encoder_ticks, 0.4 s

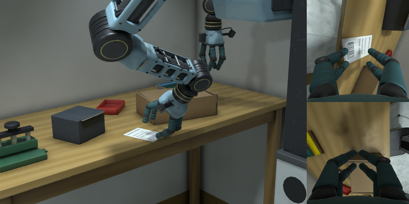R joints 50 41 -58 79 59 -86 -138, 534 -269 949, 3 -1 -100, -98 21 -3, 5, tips 19 -10 131, 19 11 131, -19 10 131, -19 -11 131. L joints 46 22 -108 97 5 -85 -60, 402 83 836, 61 21 -77, 73 25 64, 44, tips 18 31 131, 19 -29 131, -19 -30 131, -19 29 131. Torso joints 842. Base. Camera -599 816 1274, 78 -56 -28, -59 -81 -2
2614,2512,1394,2947,2721,1065,483,5,19,-10,131,19,11,131,-19,10,131,-19,-11,131,2577,2293,824,3147,2100,1080,1365,44,18,31,131,19,-29,131,-19,-30,131,-19,29,131,842,0,0,2048

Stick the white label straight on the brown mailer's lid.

2613,2512,1393,2946,2721,1066,482,5,19,-11,132,19,11,131,-19,10,131,-19,-11,131,2582,2378,783,3237,2067,1073,1399,44,18,30,131,19,-29,131,-19,-30,131,-19,30,131,843,0,0,2048
